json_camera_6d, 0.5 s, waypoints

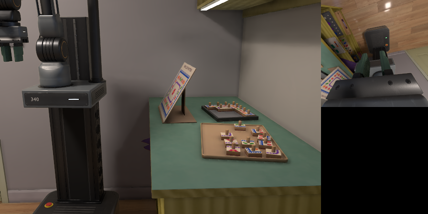R -503 -168 950, 0 97 25, -100 -1 3, 28. Base. Camera 406, 0 -97 -24
{"arm": {"position": [-0.503, -0.168, 0.950], "rotation": [-0.028, 0.247, -0.969, -1.000, -0.008, 0.027], "gripper": 0.028}, "base": [0.000, 0.000, 0.000]}

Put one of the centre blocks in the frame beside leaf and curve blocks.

{"arm": {"position": [-0.503, -0.168, 0.950], "rotation": [-0.028, 0.247, -0.969, -1.000, -0.008, 0.026], "gripper": 0.028}, "base": [0.017, 0.001, 0.103]}
